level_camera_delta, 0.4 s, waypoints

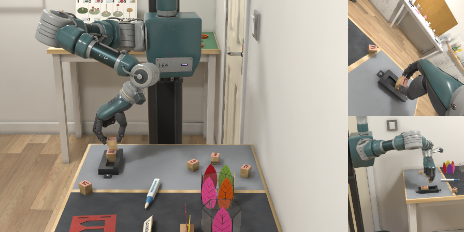R -189 579 1327, -1 99 11, -100 0 -10, 25, tips 16 27 124, 23 66 125, 7 67 125, -10 43 56, -22 42 50. Base. Camera 676, 0 36 93, 100 0 0

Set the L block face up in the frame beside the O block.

R488519500500516500485t501519495i499489497m499492497r500499500l501499500 B499500500
